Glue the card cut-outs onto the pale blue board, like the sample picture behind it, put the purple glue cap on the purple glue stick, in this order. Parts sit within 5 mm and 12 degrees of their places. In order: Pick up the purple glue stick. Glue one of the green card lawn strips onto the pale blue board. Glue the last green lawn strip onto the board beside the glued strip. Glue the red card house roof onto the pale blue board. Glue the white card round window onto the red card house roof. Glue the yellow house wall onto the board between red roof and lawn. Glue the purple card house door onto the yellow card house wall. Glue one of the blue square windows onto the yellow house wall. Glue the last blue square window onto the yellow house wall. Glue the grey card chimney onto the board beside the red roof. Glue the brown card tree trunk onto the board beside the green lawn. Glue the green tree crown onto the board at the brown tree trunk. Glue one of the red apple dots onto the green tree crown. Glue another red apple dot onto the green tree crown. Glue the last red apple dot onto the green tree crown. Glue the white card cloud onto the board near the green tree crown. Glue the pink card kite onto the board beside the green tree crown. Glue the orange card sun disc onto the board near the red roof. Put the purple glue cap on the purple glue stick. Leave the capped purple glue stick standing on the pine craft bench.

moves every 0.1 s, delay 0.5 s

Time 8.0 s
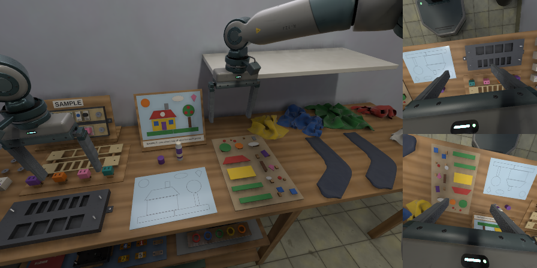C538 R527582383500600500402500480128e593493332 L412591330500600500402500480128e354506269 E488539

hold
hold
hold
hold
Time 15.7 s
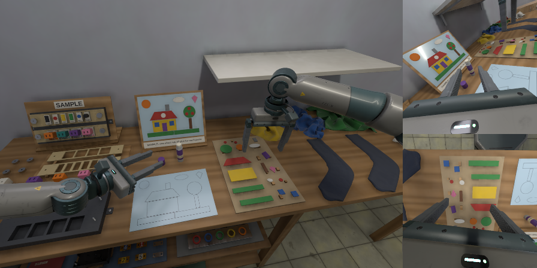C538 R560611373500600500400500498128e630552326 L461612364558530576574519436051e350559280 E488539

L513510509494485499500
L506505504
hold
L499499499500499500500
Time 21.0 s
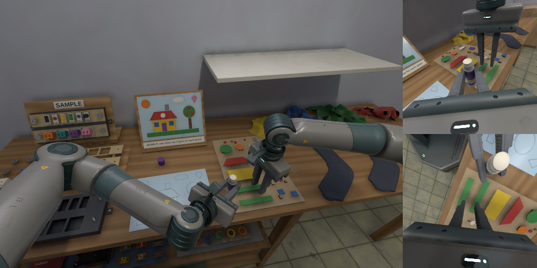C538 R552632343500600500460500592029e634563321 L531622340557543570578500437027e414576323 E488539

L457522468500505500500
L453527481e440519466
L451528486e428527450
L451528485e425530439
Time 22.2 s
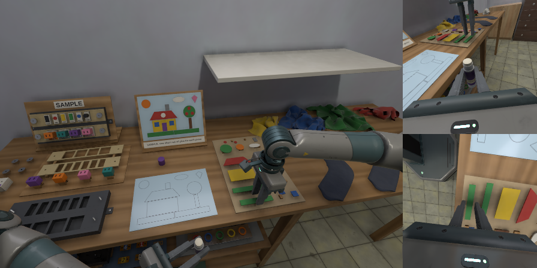C538 R551637337500600500485500599029e634567321 L501644302570542558563500423027e377600292 E488539

L500500499
hold
hold
hold
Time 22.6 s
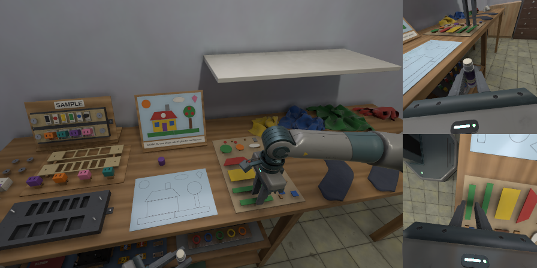C538 R551637337500600500485500599029e634567321 L489651298570542557563500423027e362601274 E488539

hold
L501499500
hold
L501499500
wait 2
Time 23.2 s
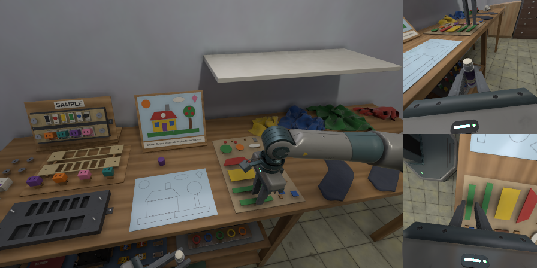C538 R551637337500600500485500599029e634567321 L488652298570542557563500423027e361600272 E488539

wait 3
R499505499
R499510498500499501500e500503499
R499515498e500504499
R500515498
R500512499
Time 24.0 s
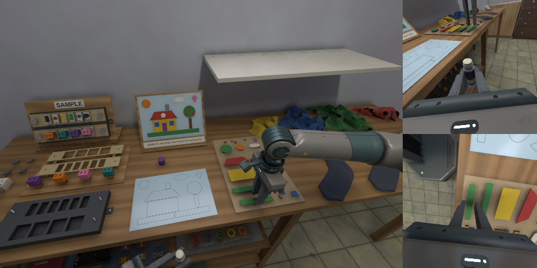C538 R551637337500600500485500599029e634567321 L489652298570542557563500423027e361601273 E488539

R500509499
hold
R499502499
hold
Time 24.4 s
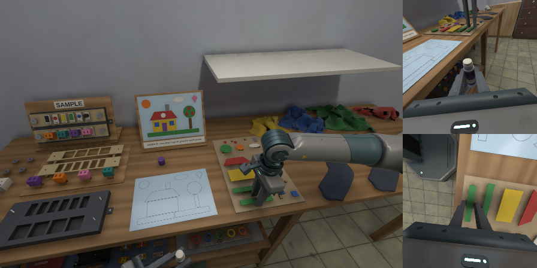C538 R551640337500600500484500599029e634567320 L489652298570542557563500423027e361601273 E488539

hold
R499497499
R499492499
R499491499
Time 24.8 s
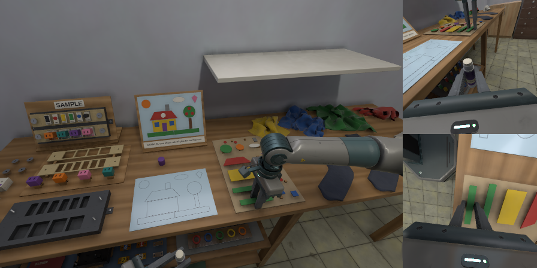C538 R551643337500600500484500599028e634569320 L489652298570542557563500423027e361601273 E488539

hold
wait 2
R500499499500500500492
hold
R500499499500500500492
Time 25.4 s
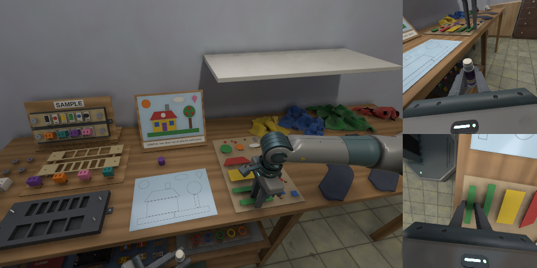C538 R550641337500600500484500599029e634568320 L489651298570542557563500423027e361601273 E488539

hold
R500497499
R499489499
R495480497500501500492
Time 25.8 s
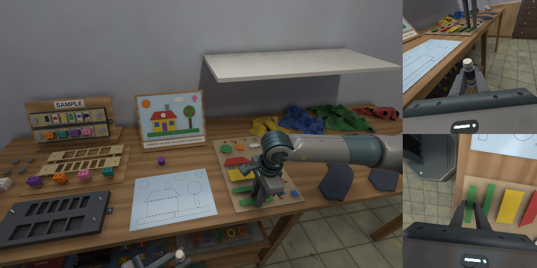C538 R550641337499600500484500599020e634568320 L489651298570542557563500423027e361601273 E488539

R480480488500503500500
R463486477500505500500
R450494469500507499500
R444497466500507500500e442515540
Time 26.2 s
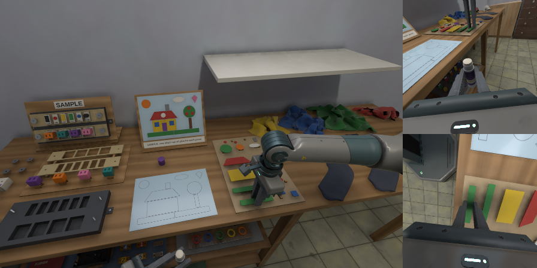C538 R551641337499600500484500599019e634568320 L489651298570542557563500423027e361601273 E488539

R442499465500507500500e436516540
R442499465500507500500
R442500464499508500500
R443500464498509501500
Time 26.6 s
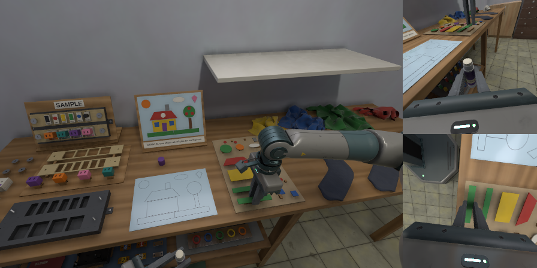C538 R545635334499600500487500599019e630567325 L489651298570542557563500423027e361601273 E488539

R443500464497509501500
R443500464497508501500
R443499464497508501500e423504514
R443500464498508500500e423495513
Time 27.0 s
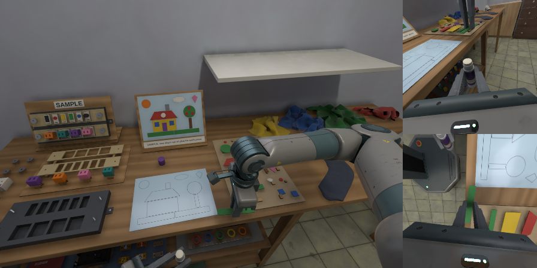C538 R526634323500600500495500600019e609573338 L489651298570542557563500423027e361601273 E488539

R444500465498508501500e426495507
R448501467498507501500
R461505475498505501500
R477509484
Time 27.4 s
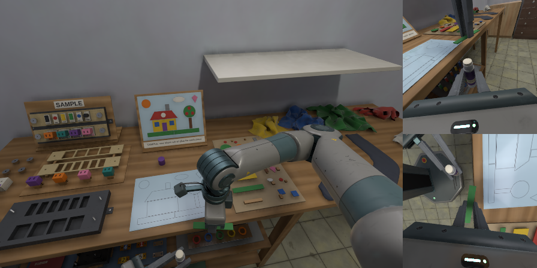C538 R506635311500600498505502600019e583579347 L489651298570542557563500423027e361601273 E488539

R491508493
R498505497500501501500
R500501499
hold
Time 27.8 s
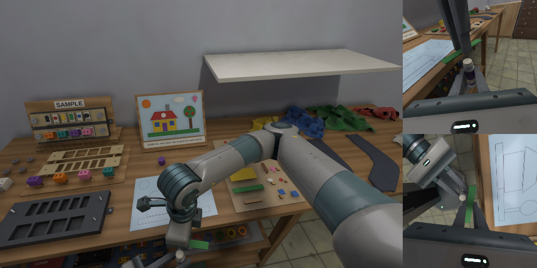C538 R487635300499600495514505599019e557579350 L489652298570542557563500423027e362601273 E488539

hold
R506500499501500500500
R512500498502500500500
R517501497503500500500
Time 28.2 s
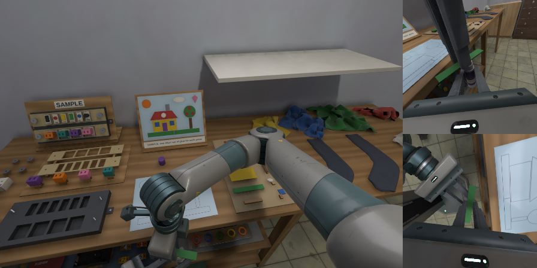C538 R481638296499600494517506598019e550582349 L489652298570542557563500423027e361601273 E488539

R518500496503500500500
R518500496503500499500e507494503
R517499498503500499500e506486505
R514494504502498499500e508475508
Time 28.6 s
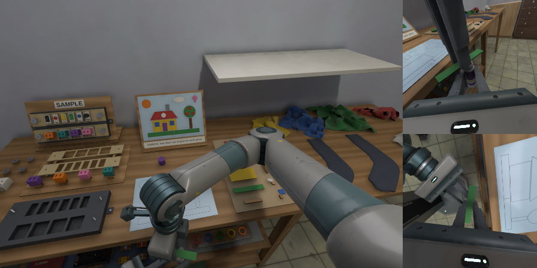C538 R481638296499600495517506598019e550582348 L489652298570542557563500423027e362601273 E488539

R510490513501495499500e515472509
R507490531500490500500e528473507
R506496548500486500500e539478505
R506503560500483500500
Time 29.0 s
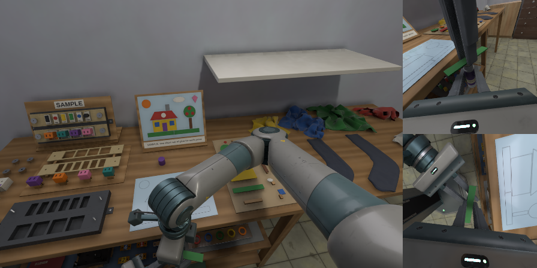C538 R486638295499600498517502598019e552582349 L489652298570542557563500423027e361601273 E488539

R505508564501481501500
R505511560501482501500
R504512553501484500500
R503509535501489500500
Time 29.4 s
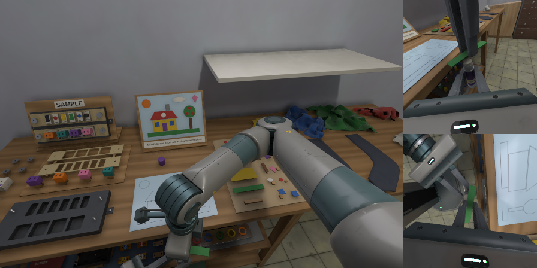C538 R490636299500600500512500599019e557574351 L489651298570542558563500423027e361601273 E488539

hold
R501501504
hold
hold
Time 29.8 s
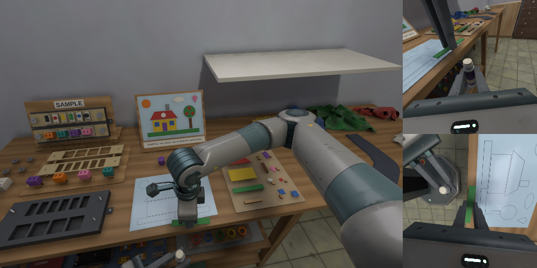C538 R492638319500600499491501600019e570569352 L489651298570542557563500423027e361600273 E488539

hold
hold
hold
hold
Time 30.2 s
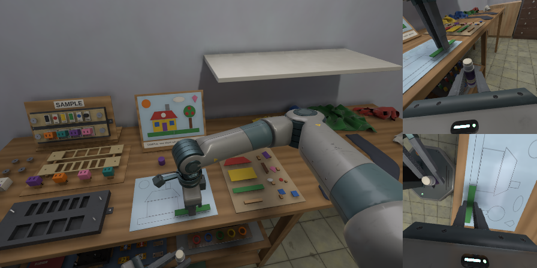C538 R493640328500600500482500598019e574568351 L489651298570542557563500423027e361601273 E488539

hold
R500503499
R500507499
R501509499
R501508499
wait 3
R500500499500500500510
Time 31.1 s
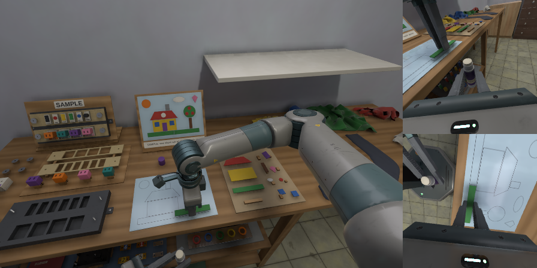C538 R492641328500600500482500598019e574569351 L489651298570542557563500423027e361601273 E488539

R500500499500500500506
hold
R501500499
R501498499
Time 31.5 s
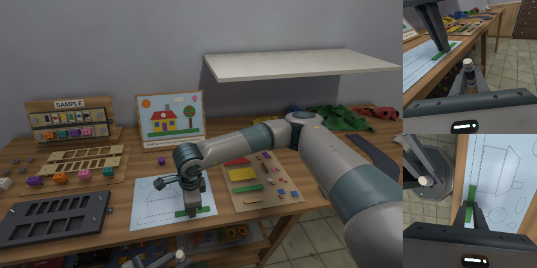C538 R493643328500600500482500598019e574570351 L489651298570542557563500423027e361601273 E488539

R503489500
R509480502
R526479510
R545484517e550483492
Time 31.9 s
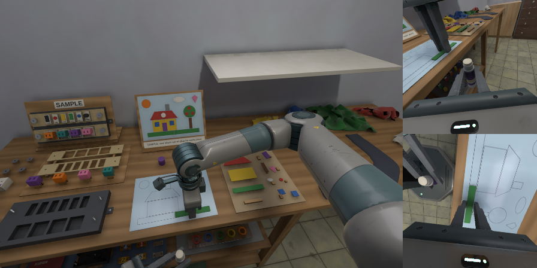C538 R492643328500600500482500598025e574570351 L489651298570542557563500423027e361601273 E488539

R559490523500501500500e566483486
R565493525500501500504
R566495525
R565496525
R565498524
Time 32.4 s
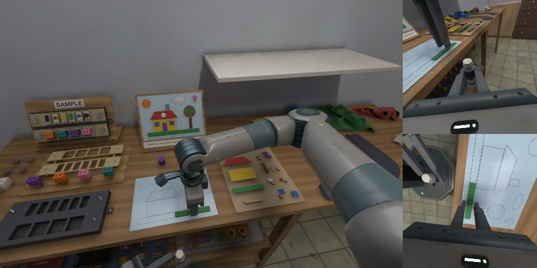C538 R495639329500600500482500598025e578567351 L489651298570542557563500423027e362601273 E488539

R564500524500501500500
R561501523
R554501521e541492470
R536501514
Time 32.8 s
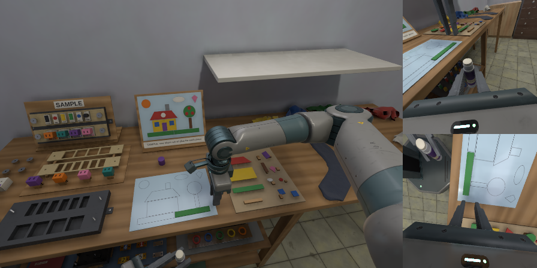C538 R516636338500600500483500598029e600562345 L489651298570542557563500423027e361600273 E488539

hold
hold
hold
R500499499
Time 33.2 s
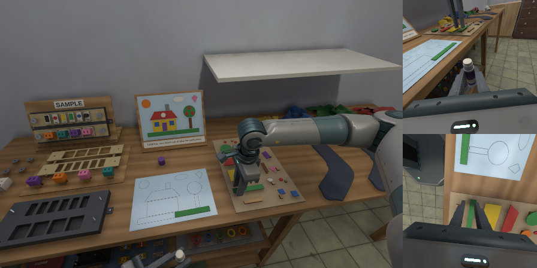C538 R537636346499600500483500599029e621560333 L489651298570542557563500423027e361600273 E488539

hold
R500502499
R500507499
R500511499
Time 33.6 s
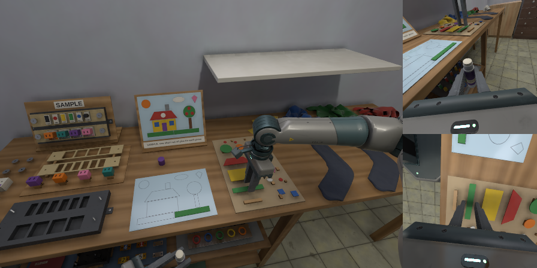C538 R546637350499600500483500599029e628558328 L489651298570542557563500423027e361601273 E488539

R500510499
R500507499
hold
hold
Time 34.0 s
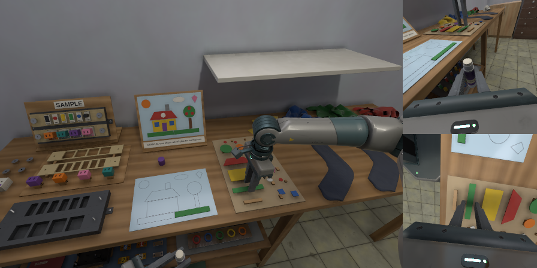C538 R546637350499600500484500599029e628558328 L489651298570542557563500423027e361601273 E488539

hold
R500499499500500500492
hold
R500499499500500500492
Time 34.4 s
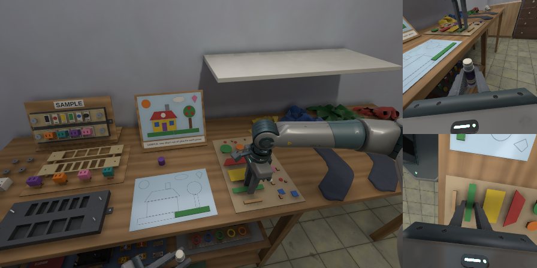C538 R547640350499600500484500599029e628560327 L489651298570542557563500423027e361601273 E488539

R500499499500500500492
hold
hold
R500497499500500499492
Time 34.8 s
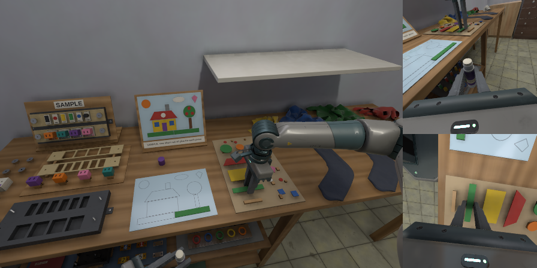C538 R547641350499600500484500599021e628560328 L489651298570542557563500423027e361601273 E488539

R499489499
R496481496500501500500
R484480484500503500500
R470486470500505500500
R459493460500507500500e467504524
R454497456500508500500e459506528
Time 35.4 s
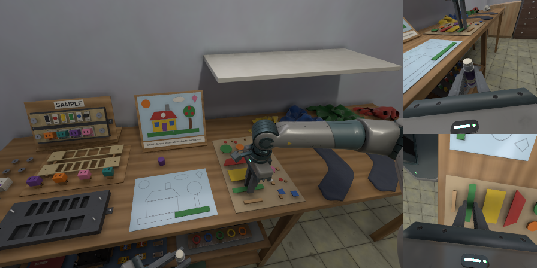C538 R547640350500600500484500599019e628560328 L489651298570542557563500423027e361601273 E488539

R453499454500508500500
R453499453500507500500
R453500452499507501500
R453500452498508501500
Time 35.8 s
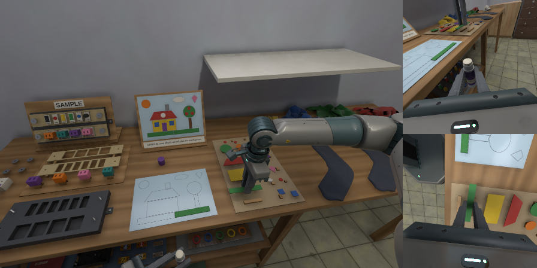C538 R540635344500600500487500599019e625559330 L489651298570542557563500423027e361601273 E488539

R453500452497509501500
R453500452497508500500e432515520
R453501452497508500500e428515516
R453501453497508500500e428515512
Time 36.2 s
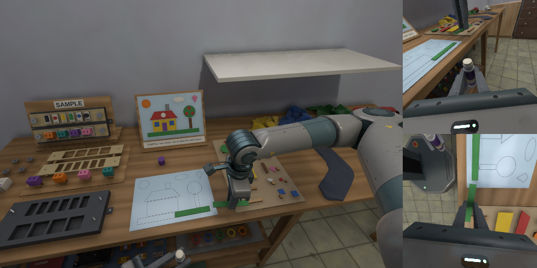C538 R525634329500600500496500600019e610561340 L489651298570542557563500423027e361601273 E488539

R454501454497508501500e429516506
R457501457497507501500
R468505467498505501500
R481509479499503501500
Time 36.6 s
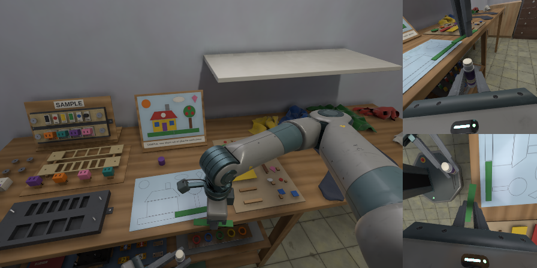C538 R508635313500600498506502600019e589567348 L489651298570542557563500423027e361601273 E488539

R493508490
R499505496
hold
hold
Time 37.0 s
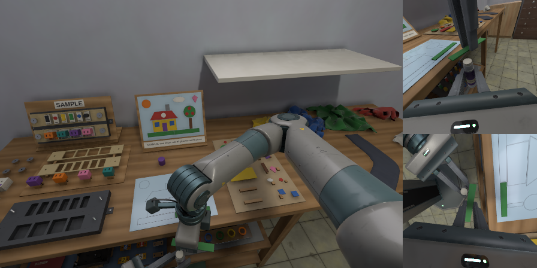C538 R493636298499600495515505599019e564572351 L489652298570542557563500423027e361601273 E488539

hold
R495500500501500500500
R490500501502500499500
R485500502503500499500
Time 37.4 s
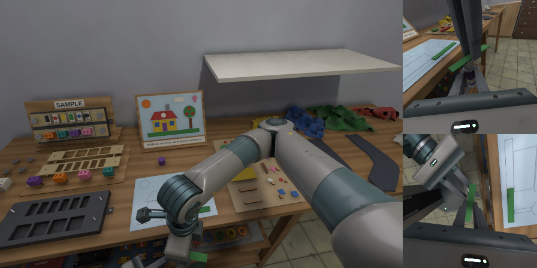C538 R490638295499600494517506598019e557576351 L489652298570542557563500423027e361601272 E488539

R484500502503500499500
R484500503503500500500
R485499503503500500500
R486494506502498500500
R485490511501496500500
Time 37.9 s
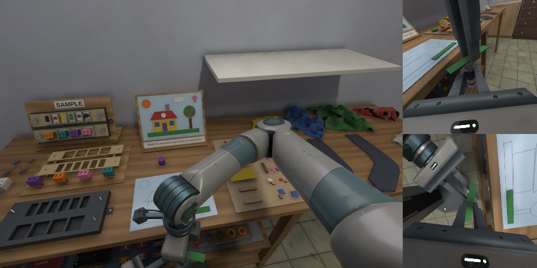C538 R487638295499600495517505598019e555576351 L489652298570542557564500423027e361601273 E488539

R479491525501491500500
R473496538501486501500
R468502547501482501500
R467507550500481501500
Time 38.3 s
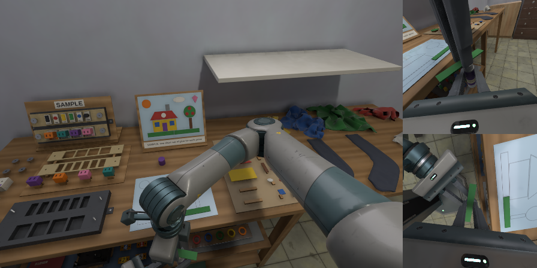C538 R482638296500600499517501599019e548575350 L489652298570542557563500423027e361601273 E488539

R468511547501481501500
R472513541501483501500
R482509527
R492504514501494501500
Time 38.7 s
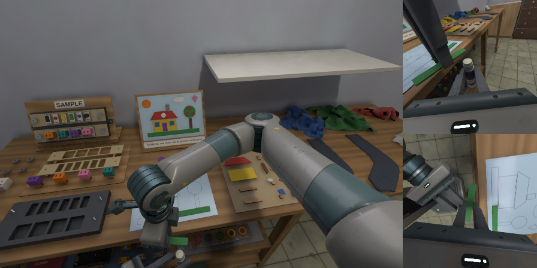C538 R474636305500600499506501600019e545571351 L489651298570542557563500423027e362601273 E488539

hold
hold
hold
hold
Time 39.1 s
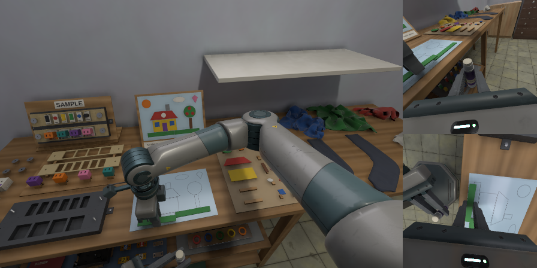C538 R464640321500600499484501599019e543570351 L489652298570542557563500423027e362601273 E488539

hold
hold
R501500499
hold
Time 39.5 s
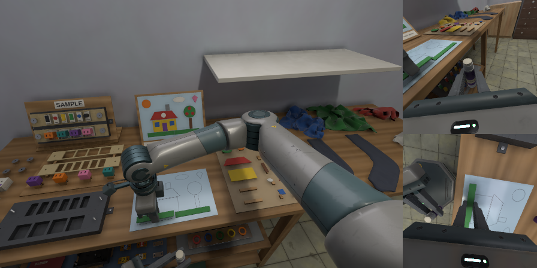C538 R463640323500600500481500598019e543570351 L489652298570542557563500423027e362601273 E488539

hold
R502503499500501500500
R502507499
R502509499
R501508499
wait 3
R501501499500500500510
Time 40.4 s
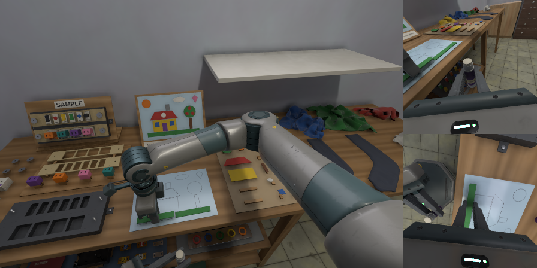C538 R463642323500600500482500598019e543570351 L489652298570542557563500423027e362601273 E488539

R501501499500500500506
hold
hold
R501499499
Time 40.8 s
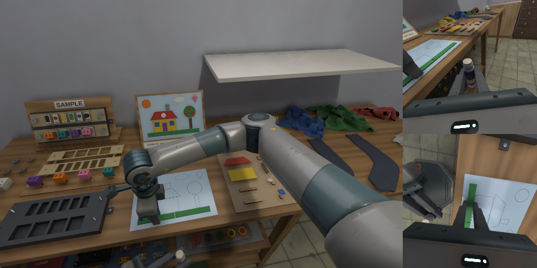C538 R463643323500600500482500598019e543572351 L489652298570542557563500423027e361601273 E488539

R503490500
R507481504
R521480515
R536486528
R548492537
